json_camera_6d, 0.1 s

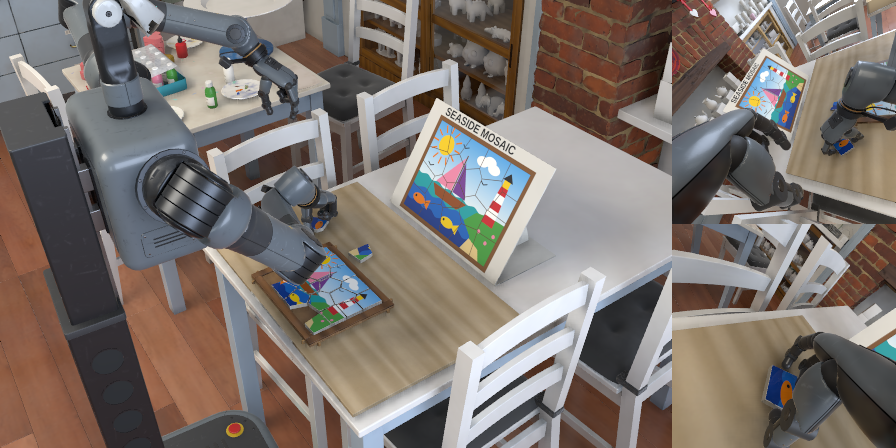R -45 2 1948, 6 79 61, 50 -55 67, 35, tips 17 11 112, 27 82 114, 6 44 75, -13 40 67. L -135 -281 1886, 5 80 59, -96 -13 26, 30, tips 16 -15 124, 26 -78 125, 6 -44 75, -13 -40 66. Base. Camera 1903, -6 -80 -59
{"right": {"position": [-0.045, 0.002, 1.948], "rotation": [-0.864, -0.262, 0.429, 0.499, -0.551, 0.669], "gripper": 0.035, "thumb": [0.017, 0.011, 0.112], "index": [0.027, 0.082, 0.114], "middle": [0.006, 0.044, 0.075], "ring": [-0.013, 0.040, 0.067]}, "left": {"position": [-0.135, -0.281, 1.886], "rotation": [-0.290, 0.578, -0.762, -0.956, -0.133, 0.263], "gripper": 0.030, "thumb": [0.016, -0.015, 0.124], "index": [0.026, -0.078, 0.125], "middle": [0.006, -0.044, 0.075], "ring": [-0.013, -0.040, 0.066]}, "base": [0.000, 0.000, 0.000]}

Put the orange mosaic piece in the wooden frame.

{"right": {"position": [-0.045, 0.002, 1.949], "rotation": [-0.864, -0.262, 0.429, 0.499, -0.551, 0.669], "gripper": 0.034, "thumb": [0.017, 0.013, 0.110], "index": [0.026, 0.079, 0.111], "middle": [0.006, 0.044, 0.075], "ring": [-0.013, 0.040, 0.067]}, "left": {"position": [-0.135, -0.281, 1.886], "rotation": [-0.290, 0.579, -0.762, -0.956, -0.133, 0.263], "gripper": 0.030, "thumb": [0.016, -0.015, 0.124], "index": [0.026, -0.078, 0.125], "middle": [0.006, -0.044, 0.075], "ring": [-0.013, -0.040, 0.066]}, "base": [0.000, 0.000, 0.000]}
